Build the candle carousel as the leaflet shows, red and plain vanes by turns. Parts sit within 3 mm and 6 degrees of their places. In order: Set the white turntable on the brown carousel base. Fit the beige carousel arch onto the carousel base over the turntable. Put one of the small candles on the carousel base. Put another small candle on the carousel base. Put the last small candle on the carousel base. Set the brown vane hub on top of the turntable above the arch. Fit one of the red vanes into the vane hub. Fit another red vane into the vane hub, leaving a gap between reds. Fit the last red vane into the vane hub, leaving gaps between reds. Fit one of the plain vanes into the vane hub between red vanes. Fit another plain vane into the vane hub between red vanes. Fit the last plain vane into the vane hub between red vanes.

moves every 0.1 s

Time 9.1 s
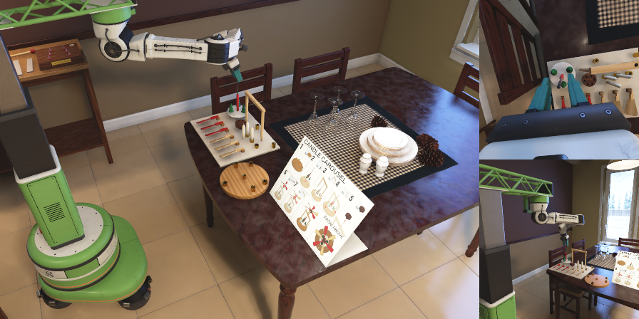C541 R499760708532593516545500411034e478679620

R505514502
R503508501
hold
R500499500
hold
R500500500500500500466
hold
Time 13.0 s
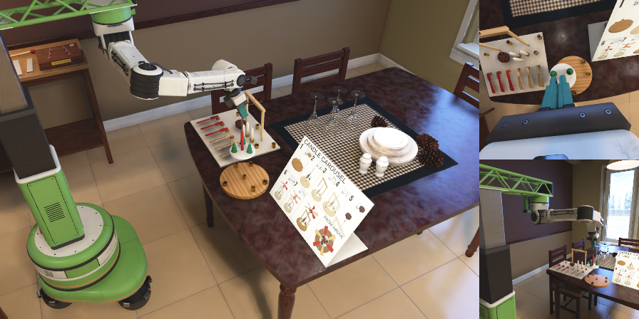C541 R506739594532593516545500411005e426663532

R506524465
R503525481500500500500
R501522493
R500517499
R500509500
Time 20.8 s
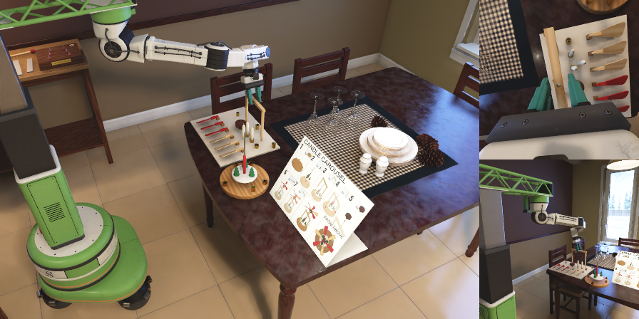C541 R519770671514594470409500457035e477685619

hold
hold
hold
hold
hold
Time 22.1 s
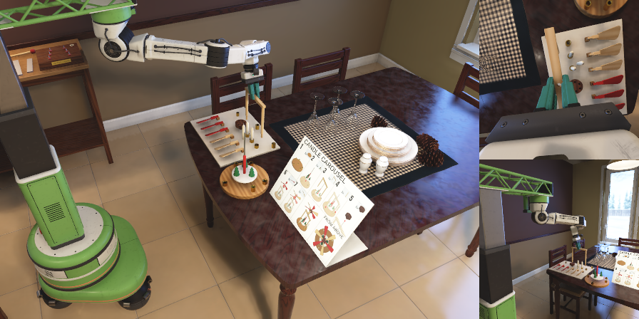C541 R519763670514594470410500457016e478680617

R501459476
R500461462
R498467450
R495473444
R493478441
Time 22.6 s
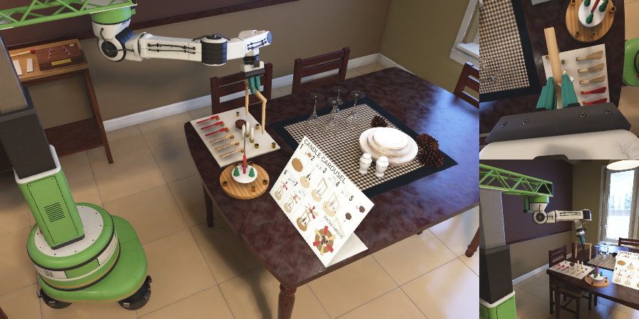C541 R518745652514594470410500457016e476667594

R491481441
R490483440
R489485440
R488487440
R488489439
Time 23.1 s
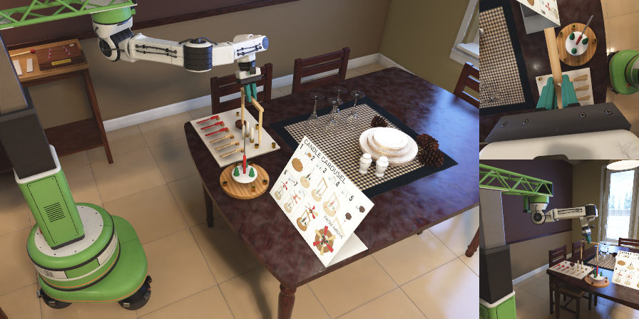C541 R512735617514594470410500457016e463658566

R489493439
R489497439
R490505443
R491512449
R494519465
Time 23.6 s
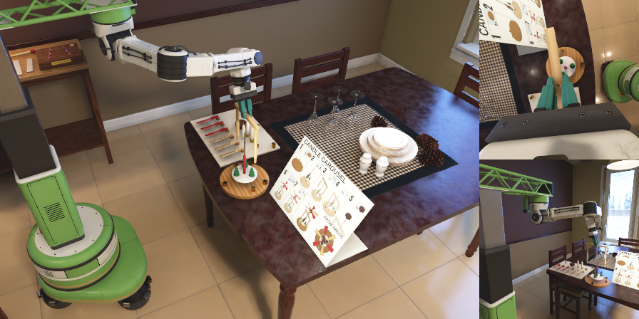C541 R507736587514594470410500457016e446656546

R497523481e491516490
R499522493
R499517498
R500509500
hold
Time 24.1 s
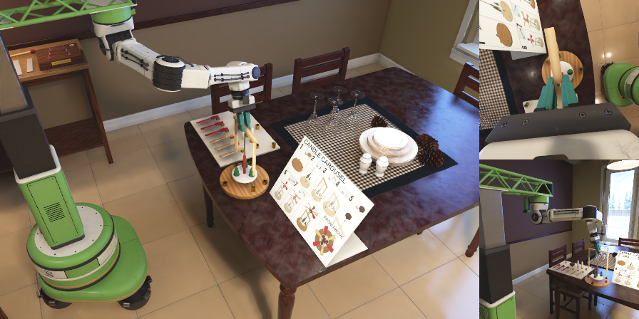C541 R506746582514594470409500457016e444662543

hold
hold
R499501501500499500500
R499503501
R498505500
R499505500
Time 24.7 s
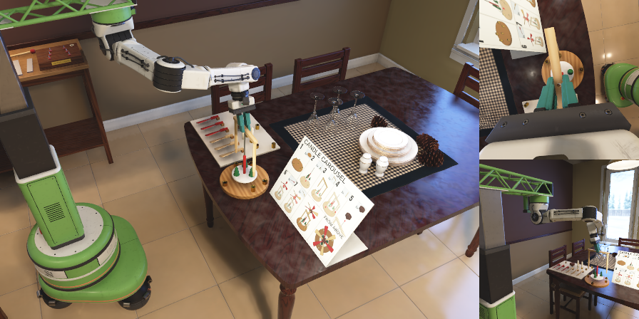C541 R506747582514594470410500457016e444663543

R499505500
R500505500
R500505500
R500505500
R500505500
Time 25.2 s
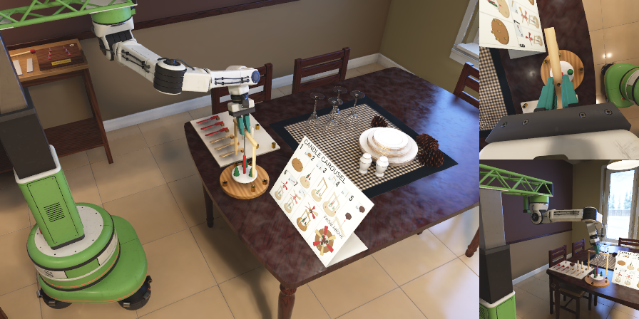C541 R506750582514594470410500457016e444665544

R500506500
R500506500
R500505500
R500505500
R499505500
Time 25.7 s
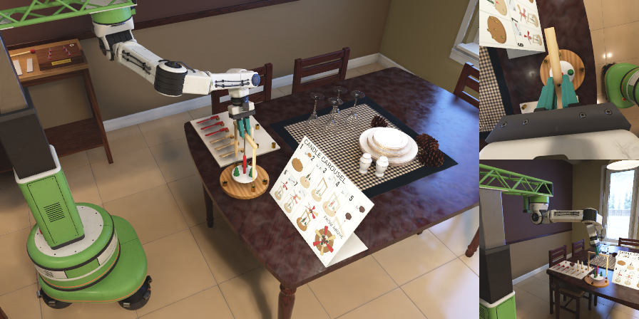C541 R506753582514594470410500457016e444667544

R499505500
R500505500
R500506500
R500506500
R500505500
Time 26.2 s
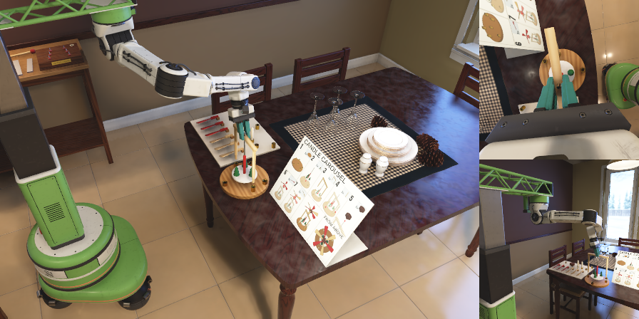C541 R506757582514594470410500457016e445669544

R500505500
R499505500
R499505500
R500505500
R500506500
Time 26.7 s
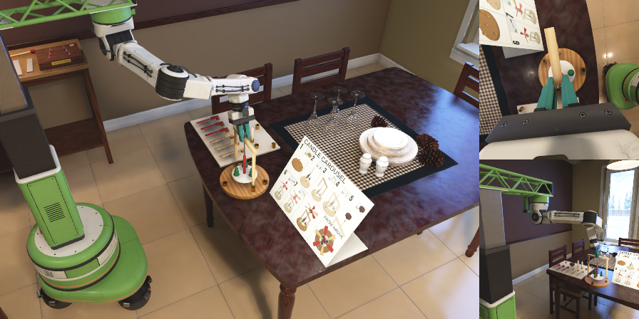C541 R505760582514594470410500457016e445671544

R500506500
R500505500
R500505500
R500505500
R500505500
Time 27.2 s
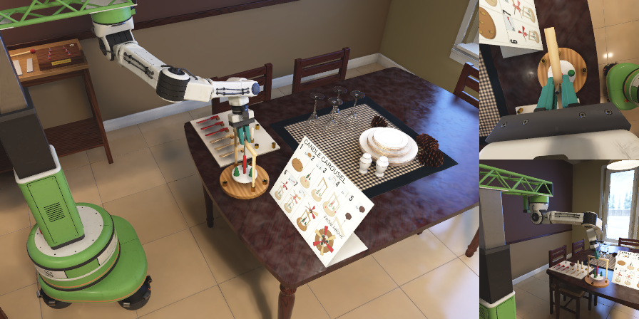C541 R506763582514594470410500457016e446673545

R500505500
R500506500
R500505500
R499505501
R499505501
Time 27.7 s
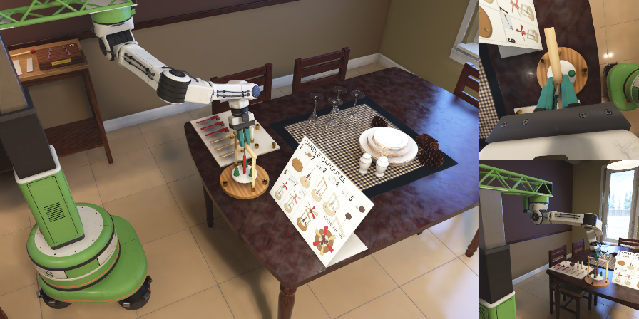C541 R506766582514594470410500457016e446674545

R500506500
R500506500
R500505500
hold
hold
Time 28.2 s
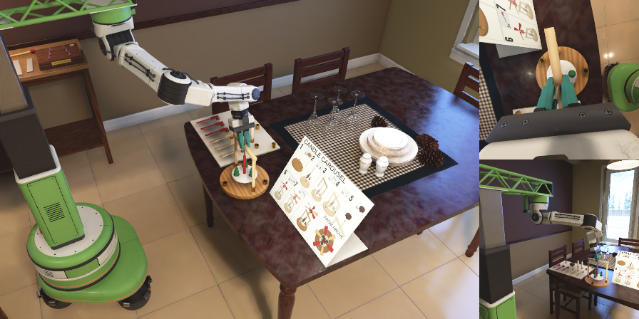C541 R506768582514594470410500457016e446676546

R500500500
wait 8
R500500500500500500515
hold
hold
hold
hold
hold
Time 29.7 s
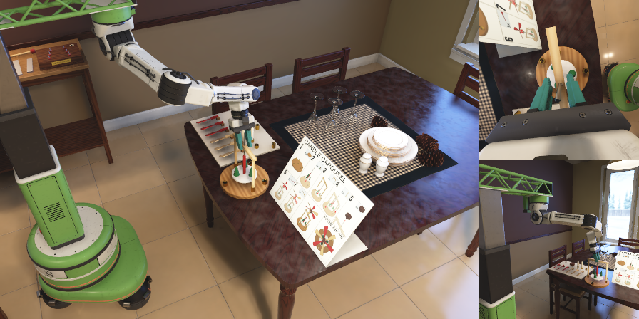C541 R506768582514594470410500457031e446676546

hold
hold
hold
R499488500
R499476501
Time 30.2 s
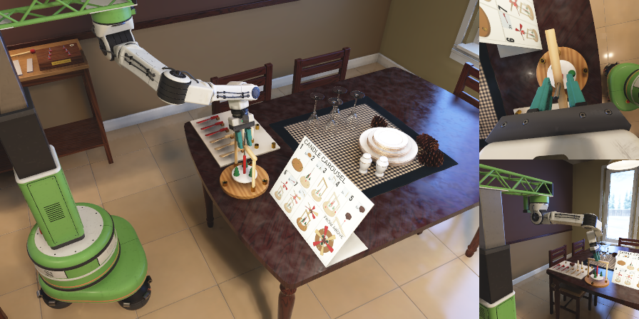C541 R506765582514594470410500457031e446675545

R500469500
R500468501
R498467505500499500500
R496468512500498500500
R496477527500493500500
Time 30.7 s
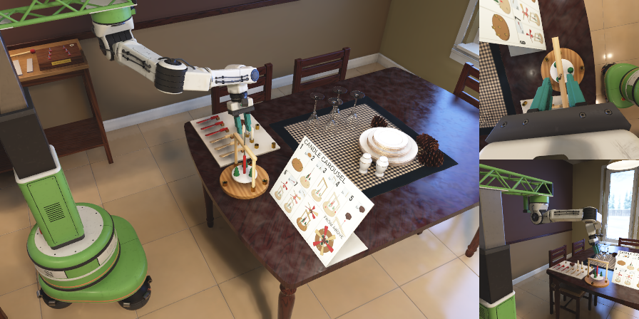C541 R505749585515594470411500454031e445664544

R496488544500487500500
R499502556500480500500
R502513561500475500500
R506524562500472500500
R508529560500470500500
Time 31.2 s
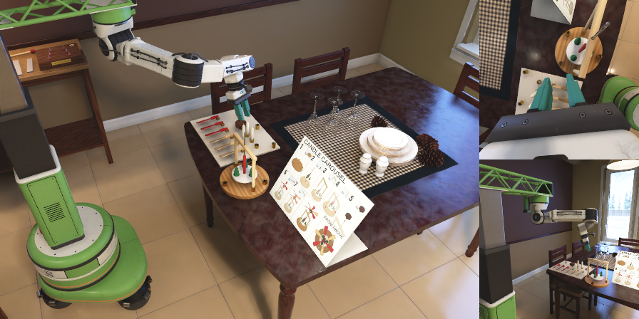C541 R506754616526594479438500422031e457666557

R509534557500468499500
R508537555500468499500
R507540553500470499500
R506543550500472499500
R505546543500476499500
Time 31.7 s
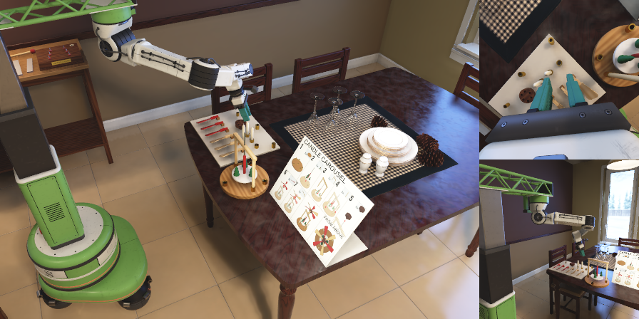C541 R510775644534594495488499401031e468680575

R506545534501482500500
R507538519501489500500
R508527507
R505515500500499499500
hold
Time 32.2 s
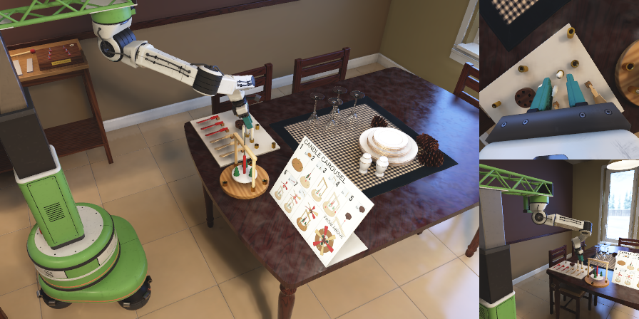C541 R513790651535594500502500400031e470691584

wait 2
R500499500
R500500500
R503507500
R506515500
R507519500
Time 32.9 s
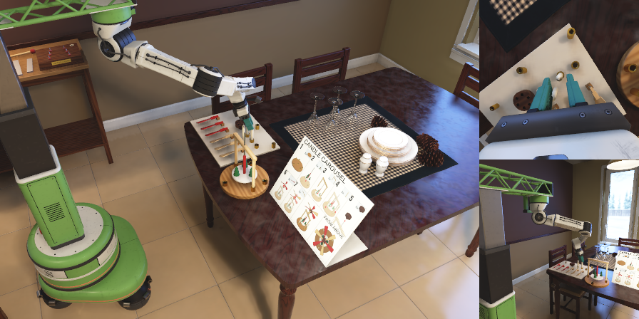C541 R514793651535594500501500400031e470693585

R507520500
R507518500
R505515500
R503508500
R501503500
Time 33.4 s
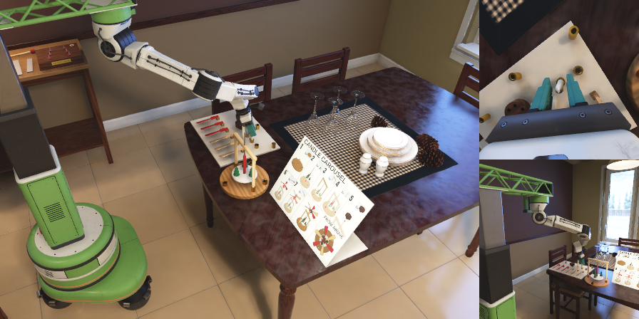C541 R517802651535594500501500400031e469699589

hold
hold
R500499499500500500470
hold
hold
hold
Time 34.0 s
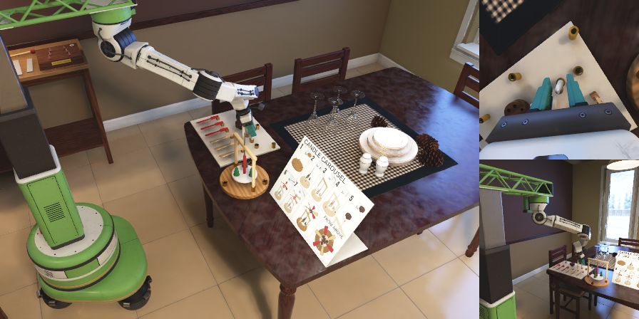C541 R517802651535594500501500400026e469699589

hold
hold
hold
hold
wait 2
R500491500
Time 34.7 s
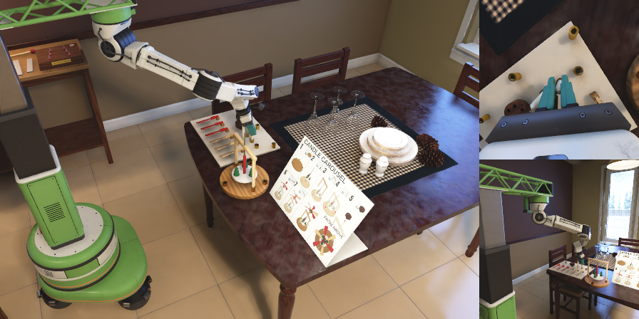C541 R517802651535594500501500400013e469699589

R500481500
R500472497500503500500
R501467490500508500500
R503463475500515501500
R505463460500522501500e496475474
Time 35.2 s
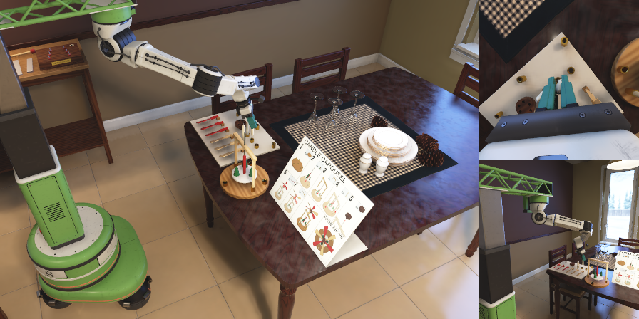C541 R518787646535594496490500401013e469690582

R507469451500527500500e493479473
R508478448500530500500e491486475
R508485448500530500500
R508489449500530500500
R508493450499531500500
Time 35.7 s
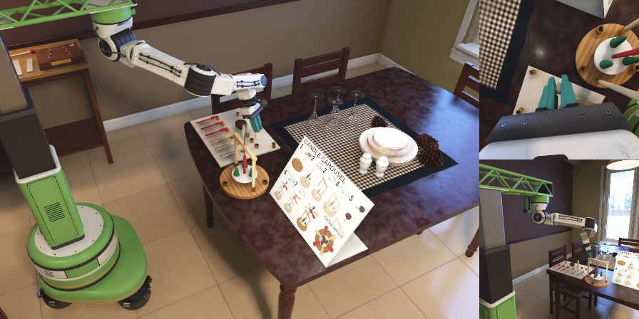C541 R522776619528594480441501419013e465683569

R507496450499531500500
R507499451500530500500
R507501449500530500500
R507505448500531500500
R506510446499530500500
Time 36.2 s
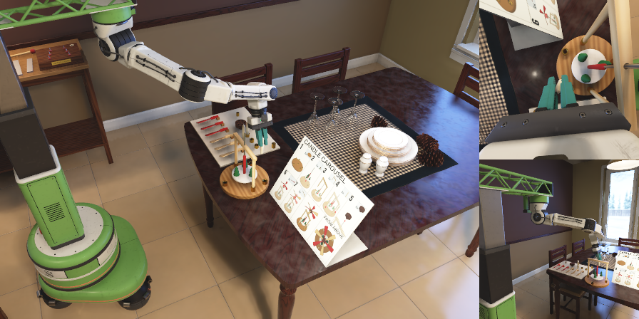C541 R525775595514594469409500459013e460685563

R506517449499527500500
R505524456500523500500
R503528470500517499500
R501528485500510499500
R501524495500504500500
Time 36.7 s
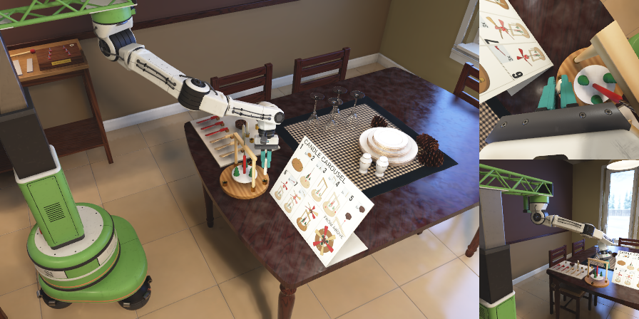C541 R527788573500594465400500501013e459695566

R500518499
R500509500
hold
hold
hold
R500501500
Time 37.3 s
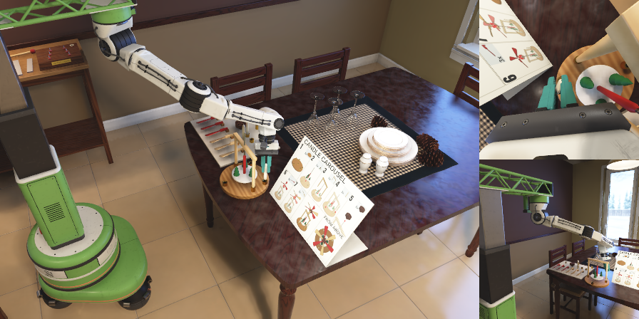C541 R528793572499594466400500502013e460698568

R499503500
R499505500
R499505500
R500505500
R500506500
